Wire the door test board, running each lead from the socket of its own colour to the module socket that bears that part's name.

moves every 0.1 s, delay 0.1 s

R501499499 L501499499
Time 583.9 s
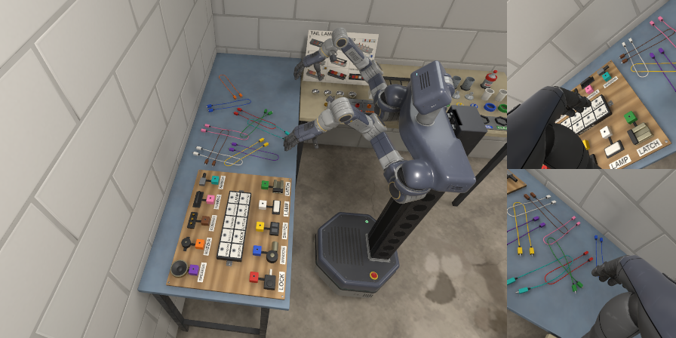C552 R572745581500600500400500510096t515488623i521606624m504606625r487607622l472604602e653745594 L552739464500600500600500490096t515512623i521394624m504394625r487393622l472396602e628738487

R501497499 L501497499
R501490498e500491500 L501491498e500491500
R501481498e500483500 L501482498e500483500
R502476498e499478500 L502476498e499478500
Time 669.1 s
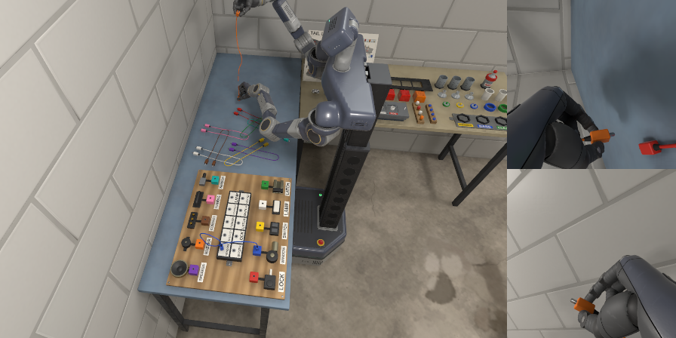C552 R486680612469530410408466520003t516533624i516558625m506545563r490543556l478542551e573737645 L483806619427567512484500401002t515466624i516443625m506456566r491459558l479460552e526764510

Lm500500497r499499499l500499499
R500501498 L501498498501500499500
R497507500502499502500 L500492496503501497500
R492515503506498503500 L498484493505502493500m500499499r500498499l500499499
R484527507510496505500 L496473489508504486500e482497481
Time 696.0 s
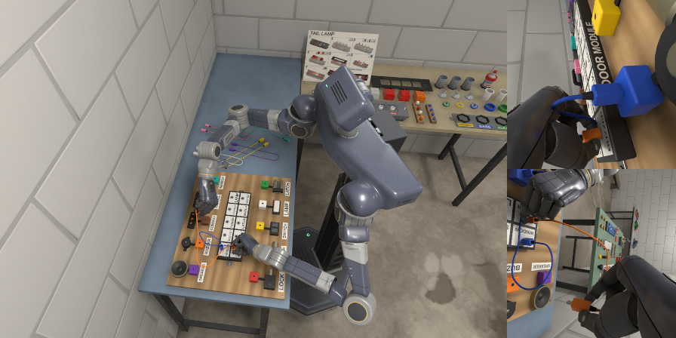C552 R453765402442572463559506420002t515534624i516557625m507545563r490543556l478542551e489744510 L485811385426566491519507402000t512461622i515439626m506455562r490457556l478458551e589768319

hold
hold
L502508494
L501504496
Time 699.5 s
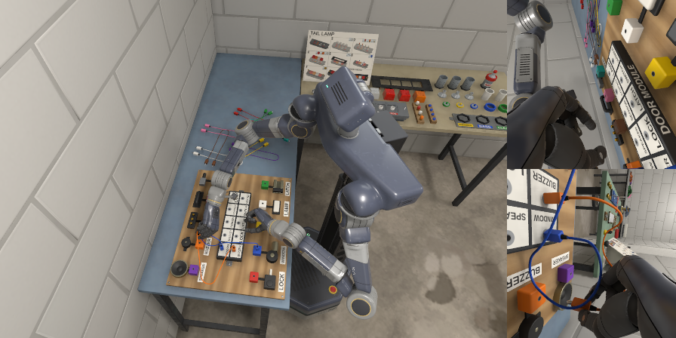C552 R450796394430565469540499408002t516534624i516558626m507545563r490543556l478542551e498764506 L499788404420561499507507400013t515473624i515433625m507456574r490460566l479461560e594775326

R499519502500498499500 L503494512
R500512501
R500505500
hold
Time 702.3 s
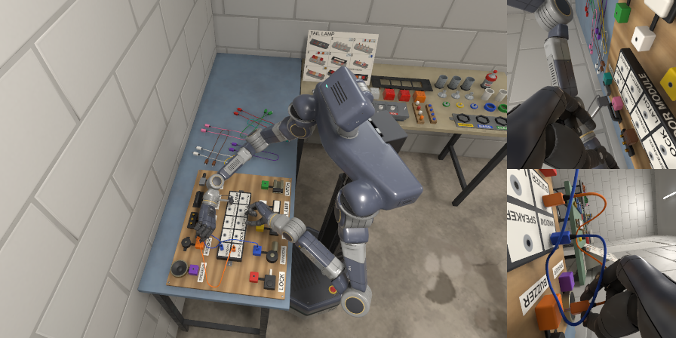C552 R449804395444563447539463416000t512535624i522556626m507545563r490543556l478542551e510777506 L499786408419559502504508400013t515473624i515433625m507456574r490460566l479461560e591778329

R501500500499500499500
hold
R501499500500500500500
hold
R501500500
R501502499
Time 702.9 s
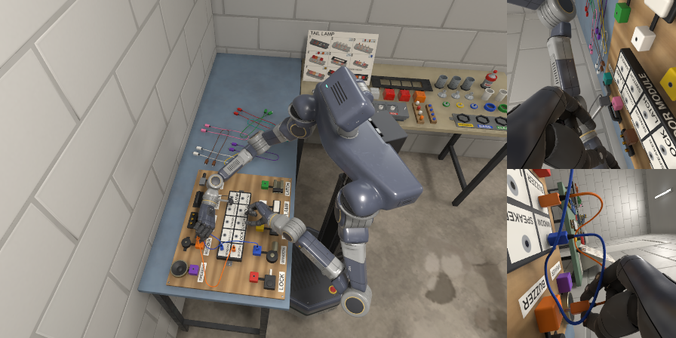C552 R449804395445563445538460417000t512535624i522556626m507545563r490543556l478542551e512779504 L499786408419559502504508400013t515473624i515433625m507456574r490460566l479461560e591778329

R501503500501499500500
R501503500
R501503500
R501503500e500501500
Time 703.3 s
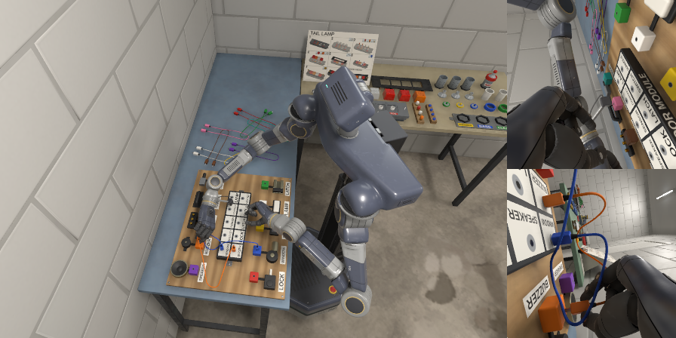C552 R449805394446563445539461417000t512535624i522556626m507545563r490543556l478542551e512779504 L499786408419559502504508400013t515473624i515433625m507456574r490460566l479461560e591778329

R500503501e500501500
R500504501e500501499
Re501501499
hold
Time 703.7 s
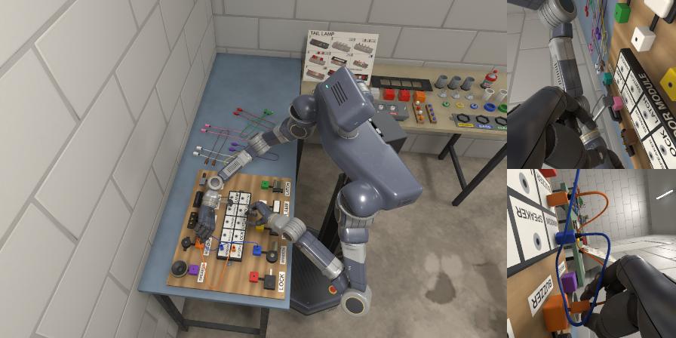C552 R449807394446563445539461417000t512536624i522556626m507545563r490543556l478542551e512780503 L499786408419559502504508400013t515473624i515433625m507456574r490460566l479461560e591778329

hold
hold
R499503502t506522491i498475488
R498506504t506524490i499474487
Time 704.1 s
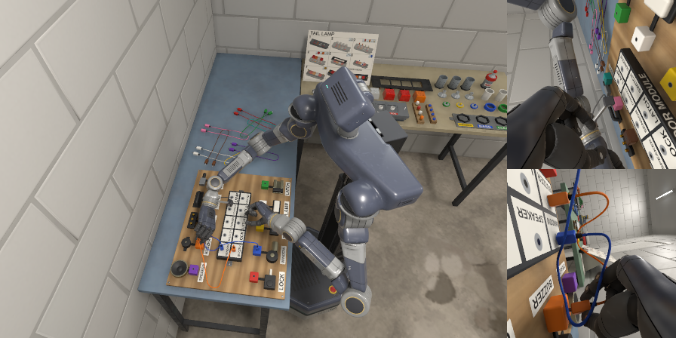C552 R449807394446563445539461417000t511536624i522556626m507545563r490543556l478542551e512780503 L499786408419559502504508400013t515473624i515433625m507456574r490460566l479461560e591778329

R497507506
R497508506i502472487
R497509505
R498510504
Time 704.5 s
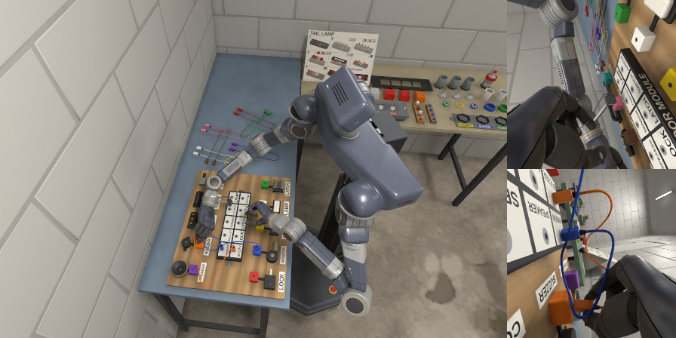C552 R448808396446563444539460417000t510537623i516559626m507545563r490543556l478542551e513781503 L499786408419559502504508400013t515473624i515433625m507456574r490460566l479461560e591778329

R499509503t507523491i505469486
R499508503
L500500501
hold
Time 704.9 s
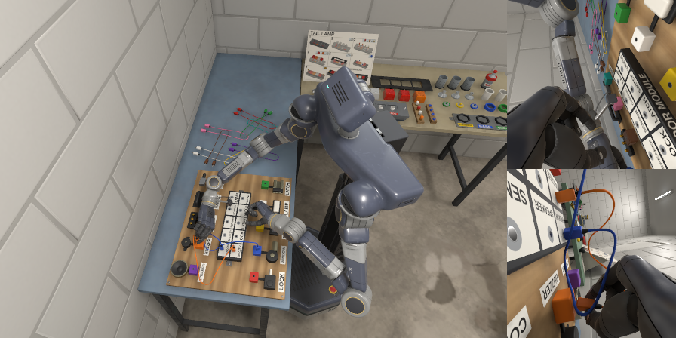C552 R448809396446563444540460417000t509539622i515561627m507545563r490543556l478542551e514781502 L499786408419559502504508400013t515473624i515433625m507456574r490460566l479461560e591778328

hold
hold
hold
hold
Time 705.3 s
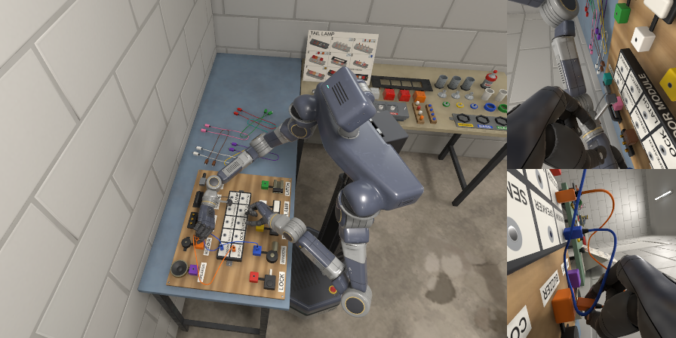C552 R448809396446563444539460417000t509540622i515561627m507545563r490543556l478542551e514781503 L499786408419559502504508400013t515473624i515433625m507456574r490460566l479461560e591778329

hold
R499508502t509523490i507465484
R500510503t509524490
R500511503i507464483
R500513504
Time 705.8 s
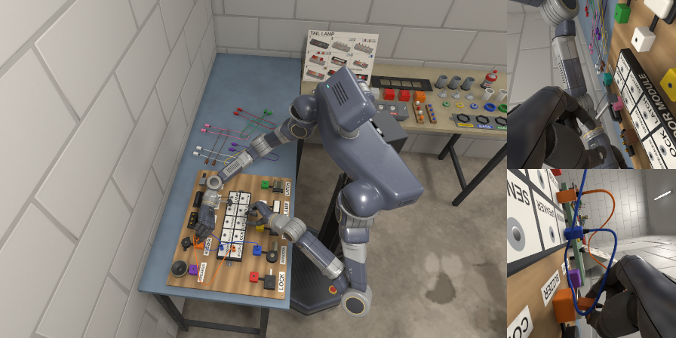C552 R448810397446562444539460417000t508541622i515562627m507545563r490543556l478542551e515782502 L499786408419559502504508400013t515473624i515433625m507456574r490460566l479461560e591778329

R499514504
R497513505
hold
R496505506
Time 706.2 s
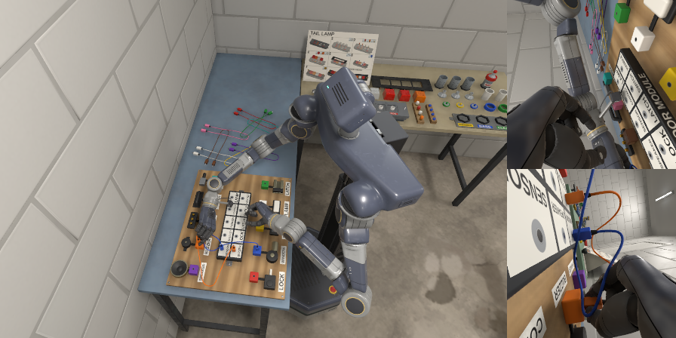C552 R449812396446563444540460418000t509543622i516563628m507545563r490543556l478542551e516783502 L499786408419559502504508400013t515473624i515433625m507456574r490460566l479461560e591778329

hold
hold
R498502503
R500500501e498497503
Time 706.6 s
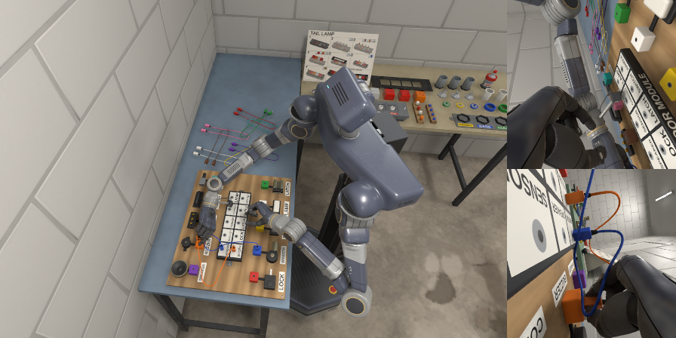C552 R449812396446563444540460417000t509543622i516563628m507545563r490543556l478542551e516783502 L499786408419559502504508400013t515473624i515433625m507456574r490460566l479461560e591778329

R500499500e498497503
R501498500e499498501
Re499499501
hold
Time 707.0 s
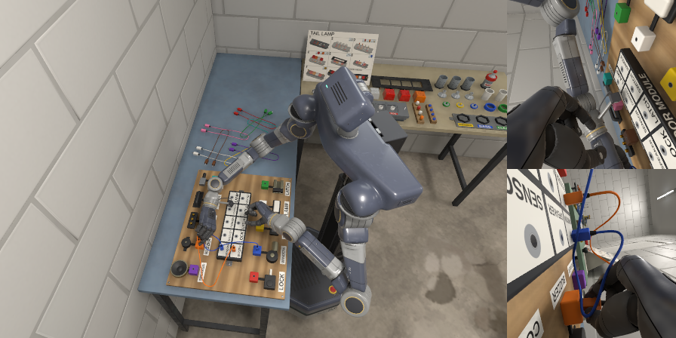C552 R449812396446563445539461417000t509541622i516561627m507545563r490543556l478542551e515782503 L499786408419559502504508400013t515473624i515433625m507456574r490460566l479461560e591778329

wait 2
Ri506463483
Rt508515494i504472489m500500502r500499502l500499501
Rt507500500i501491496m500500504r500499503l501499503
Rt506489502i499504498m500499509r500498508l501497506
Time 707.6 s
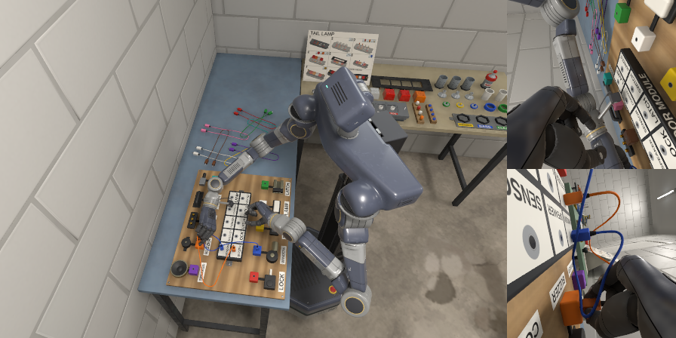C552 R449812396446563445539461417000t509540623i516561627m507545564r490543557l478541551e515782503 L499786408419559502504508400013t515473624i515433625m507456574r490460566l479461560e591778329

Rt506487502i499506498r500499505l501498507
Rt506486502i498506498
R501501501t506486502m500500502r500500502l500500503
Rt507486502m500500502r500500502
